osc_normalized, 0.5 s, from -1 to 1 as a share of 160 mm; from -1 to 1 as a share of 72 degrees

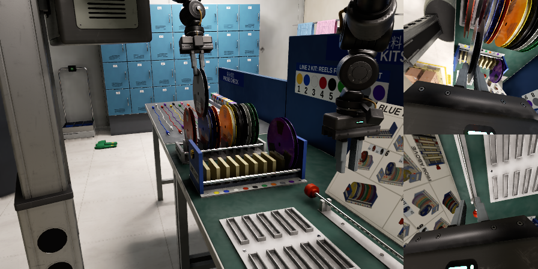R 488 -395 141, 0 0 -100, -97 24 0, 22. L 414 160 319, -8 -33 -94, 97 -23 0, 14. Base. Camera -99 -819 413, 45 85 -28, 88 -47 -3

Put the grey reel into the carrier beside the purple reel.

[0.000, 0.000, 0.000, 0.000, 0.000, 0.000, 0.60, 0.228, -0.562, 0.117, -0.003, -0.001, 0.000, 0.81, 0.000, 0.000, 0.000]
